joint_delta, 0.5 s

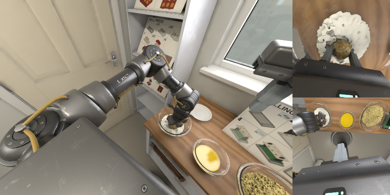R joints 161 10 -122 112 -44 58 -163, 377 -83 471, 0 0 -100, 0 -100 0, 0. L joints 96 2 -125 98 -60 -3 49, 488 78 37, 8 7 -99, 71 -71 1, 46. Torso joints 724. Base. Head 34 46. Camera 117 45 641, 58 39 -72, 57 -82 0

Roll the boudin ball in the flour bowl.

R500500500500500500500501 L458601543422590681349499 B500500500 E500500
